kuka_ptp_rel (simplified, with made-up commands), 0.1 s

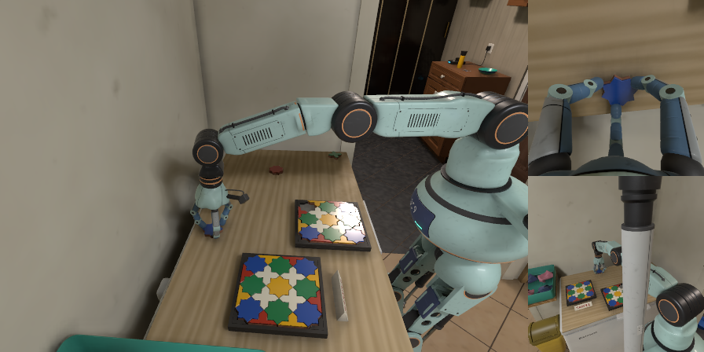R joints -9 76 26 -1 70 -42, 714 117 28, 5 1 -100, 62 78 4, 46, tips 0 -29 147, 27 16 147, -27 16 146. Torso joints 320. Base. Camera 515 745 591, 7 -85 -52, -100 -8 -1

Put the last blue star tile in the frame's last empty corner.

PTP_REL {A1 0.00, A2 -0.78, A3 0.62, A4 0.02, A5 0.16, A6 -0.26}
GRIP(31.1)
